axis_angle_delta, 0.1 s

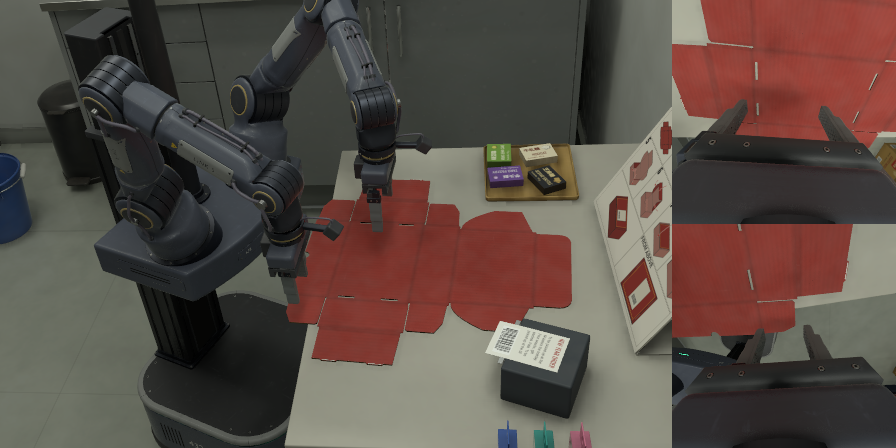R 443 -271 904, -3 8 -100, 30 -95 -8, 55. L 485 -18 906, 0 0 -100, 30 -95 0, 104. Base. Camera 1131 -1152 1885, -44 66 -61, 87 48 -10

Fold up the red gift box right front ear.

right position: 0.0 0.0 -2.4
left position: 0.0 0.0 -2.5
base: 0.0 0.0 0.0
